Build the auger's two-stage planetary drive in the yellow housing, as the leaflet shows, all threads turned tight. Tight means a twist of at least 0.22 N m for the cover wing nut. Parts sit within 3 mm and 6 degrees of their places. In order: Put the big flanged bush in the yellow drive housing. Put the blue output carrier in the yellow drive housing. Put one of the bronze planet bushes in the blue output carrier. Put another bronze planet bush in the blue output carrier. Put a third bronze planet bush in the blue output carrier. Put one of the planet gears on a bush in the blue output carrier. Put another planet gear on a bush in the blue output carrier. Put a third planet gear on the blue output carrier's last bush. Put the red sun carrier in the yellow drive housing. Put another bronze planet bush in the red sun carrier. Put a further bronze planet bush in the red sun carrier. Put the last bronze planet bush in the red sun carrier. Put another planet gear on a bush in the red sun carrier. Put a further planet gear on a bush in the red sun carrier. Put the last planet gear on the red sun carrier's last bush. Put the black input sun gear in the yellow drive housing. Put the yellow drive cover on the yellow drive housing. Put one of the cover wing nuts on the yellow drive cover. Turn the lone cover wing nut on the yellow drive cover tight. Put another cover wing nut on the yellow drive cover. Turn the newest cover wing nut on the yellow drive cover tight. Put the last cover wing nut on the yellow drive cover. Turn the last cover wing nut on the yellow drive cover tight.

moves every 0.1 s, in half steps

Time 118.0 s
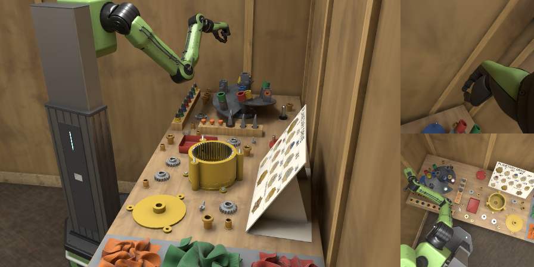C526 R530609755540587530570450551000t512541620i520551625m506545566r490542558e477626673

Rt506534483i505465477m500499501r500500502
Rt507533481i509467476m501500498r500501499
Rt508523488i508478486r500501497 B502500499
Rt503478508i498526513m500499509r500498508 B510500493
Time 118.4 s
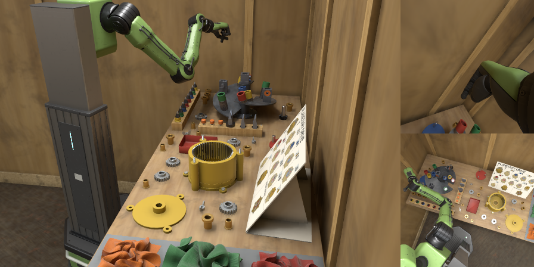C526 R530609755540587530570450551000t509557614i521530614m507546565r490542557e477626673

Ri498527514 B523500484
Rt503479507 B538499474
R505506507t503480504i501515506m500500502 B550499466
R505506505t502485502i500505502 B558498461
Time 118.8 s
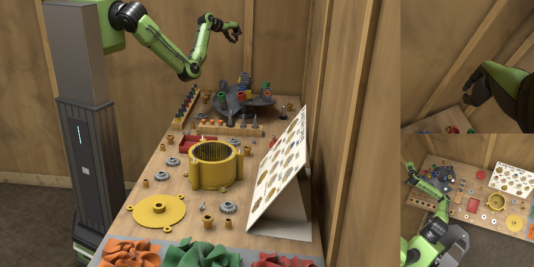C526 R546609756543587526574450545003t512532622i520556627m506544574r490540566e485626678

Rt501490501i499499500 B561498458
Rt501494501i499497499 B561498457
R500498498t502496500i500494498r500500499 B556498461
Rt503516495i503478490m500500498r500500498 B548499466
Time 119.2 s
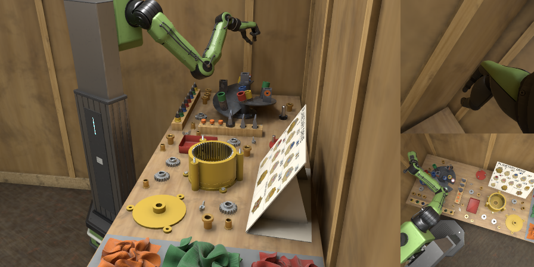C526 R570609756546587520579450535008t513524623i519550625m506544574r490540566e500626685

Rt504533488i506465480m500500497r500500497 B536499474
Rt505538483i508466475m500500497r500500497 B522500484
R494496497t505528488i507477483m500500497r500500497
Rt506519492i505486490m500500497r500500497
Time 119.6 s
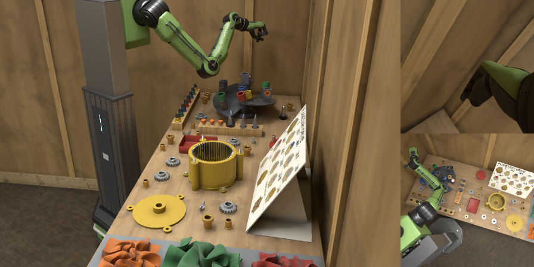C526 R578610756546587519581450532000t512548615i522524611m506544570r490540562e506626689

R494496497t503499502i499510507m500500497r500500497
Rt503491505i499516510m500500497r500501497
Rt503484506i498521511m500500497r500501497
Rt502482506i499520510m500500497r500501497
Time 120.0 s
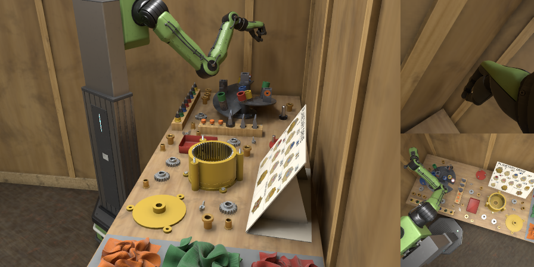C526 R577609755546587519580450532000t510543618i519534617m506544566r490541558e506626689

Rr500501498
Rm500501500r500501501
Rt503497501i500503501m500500502r500500502
Rt503518494i503482491r500500503
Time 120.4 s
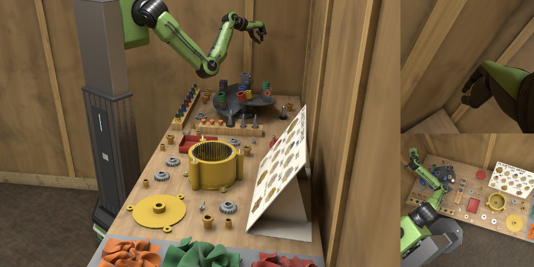C526 R577609755546587519580450532001t513530623i520547624m506544567r490542559e506626688

Rt505534485i506468479m500500501r500500501
Rt505535481i508468476m500501498r500501499
Rt505528486i507476483m500500497r500501497
Rt507514494i505490493m500500497
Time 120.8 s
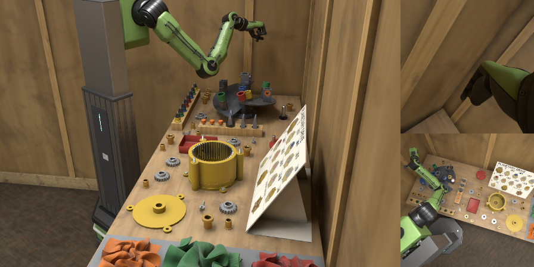C526 R577609755546587519580450532000t511552614i522525611m506544565r490543557e506626688

R498510504500500502500t504500501i501504503m500500499r500500499
R495526507497498506500t503489505i499520510m500500504r500498504
R490550513495496509500t500478507i497534512m500501507r500499505
R486572516493494511500t501473508i497536511m500501507r500499505
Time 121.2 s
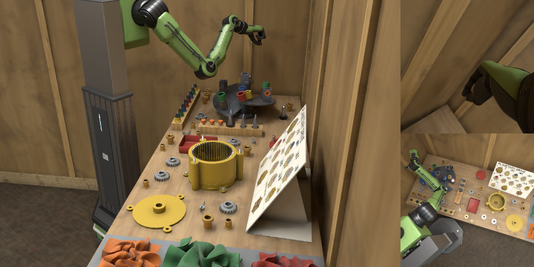C526 R576617757542589517582455535000t509540619i519546621m506545569r490541561e504628689

R479588522492492515500i498534508m500500506r500499505
R473596523492492517500t503489503m500499504r500499504
R467598522492492517500t502498501i499506501
R463600519492492517500i499500500
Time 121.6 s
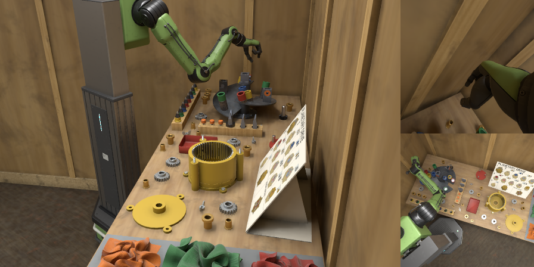C526 R570637761530594513584467542019t513523624i517571626m506544574r490540565e496634692

R459598519492492517500t501501500
R455596518492492517500t501501500i499499500
R454590516494492515500t501501500i499499500
R454584514494492515500t501501500i499499500
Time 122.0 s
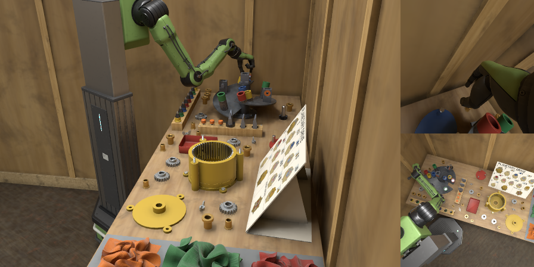C526 R560657764518598509585480549017t514524624i516569626m506544574r490540566e487639693

R460570511494494513500
R471550508497496510500
R481528506497498506500i499500500
R492510503
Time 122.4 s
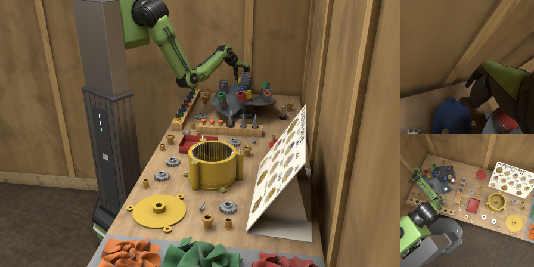C526 R554667766511599507585487551017t514525624i515569626m506544574r490540566e482641695

R498502502
Rt501501500
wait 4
R502498498
R504500499
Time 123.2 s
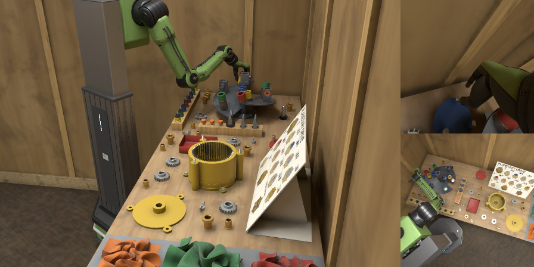C526 R554667766512599507585487551016t515525624i515569626m506544574r490540566e482641695

hold
R500500500
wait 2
R502504500496496499500
R504508501492492497500
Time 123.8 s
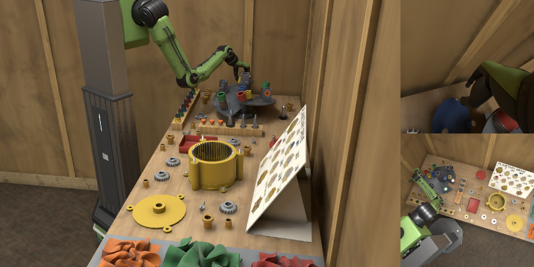C526 R555667765512599506584487552016t515525624i515569626m506544574r490540566e482641695

R504512502488486496500
R499516504485482494500
R498518504481476493500
R498520504479474491500
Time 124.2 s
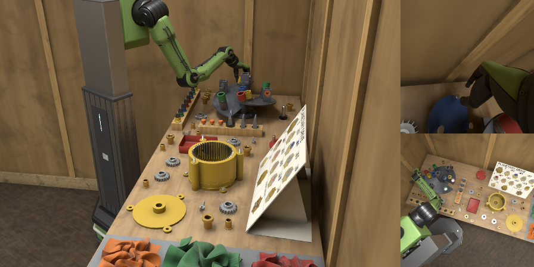C526 R555670766516599497576490564016t515525624i515569626m506544574r490540566e482641697

R499520504481474492500
R499520504483476492500
R498520502487480492500
R498520502493486495500
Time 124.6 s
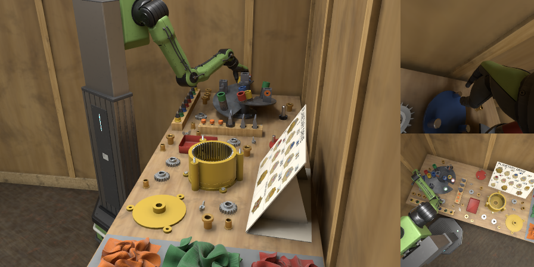C526 R555674766523596488563494577016t515525624i515569626m506544574r490540566e482641699

R498524502496492498500
R500526500
R500526500
R500524500
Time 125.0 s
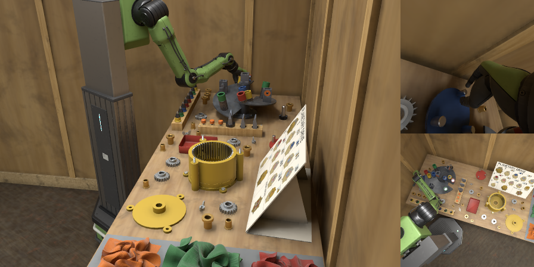C526 R555679766525596487561495579016t515525624i515569626m506544574r490540566e481641699

R498518500
hold
hold
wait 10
R498500500500498500500
